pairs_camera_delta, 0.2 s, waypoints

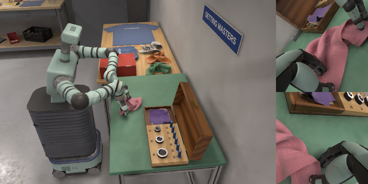R -99 135 1451, -17 59 79, 54 73 -42, 26, tips 13 20 105, 18 59 105, 4 58 105. L -96 55 1564, 2 80 60, -96 -15 23, 26, tips 13 -20 104, 18 -58 105, 3 -59 105. Base. Camera 1847, -2 -80 -60

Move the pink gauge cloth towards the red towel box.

R: position x=-1 y=+0 z=+0 grip=-8 thumb thumb_x=+0 thumb_y=+6 thumb_z=+0 index index_x=+0 index_y=-4 index_z=+0 middle middle_x=+0 middle_y=-5 middle_z=+0 | L: position x=+0 y=+0 z=+0 grip=-1 thumb thumb_x=+0 thumb_y=+0 thumb_z=+0 index index_x=+0 index_y=+0 index_z=+0 middle middle_x=+0 middle_y=+0 middle_z=+0
